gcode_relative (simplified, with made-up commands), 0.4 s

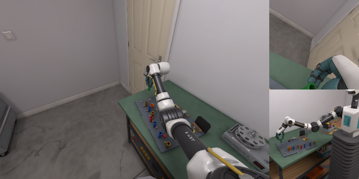R 652 -398 1033, 0 1 -100, 100 -2 0, 15, tips 15 31 124, 23 61 125, 6 60 125, -10 42 56, -22 41 51. Base. Head -22 38. Camera 77 -37 1524, 72 -29 -62, -38 -93 0

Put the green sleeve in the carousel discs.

G91 G1 X0.4 Y0.7 Z0.0 A0.0 B0.0 C0.0 S0.0
M100 (base) -3.5 -6.3 -3.3
